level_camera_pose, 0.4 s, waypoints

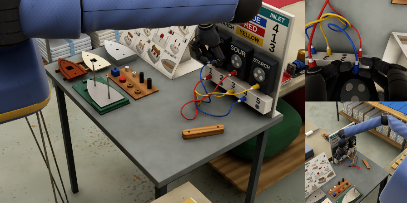R 232 877 1467, 19 97 13, -59 0 81, 19, tips 0 -23 158, 15 19 159, -15 18 158. Camera 1827, 0 59 81, 100 0 0
R558719617519597513441500581019t500500500i500500500m500500500

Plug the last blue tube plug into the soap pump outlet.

R558719617519597513442500581029t500497501i500505501m500510502
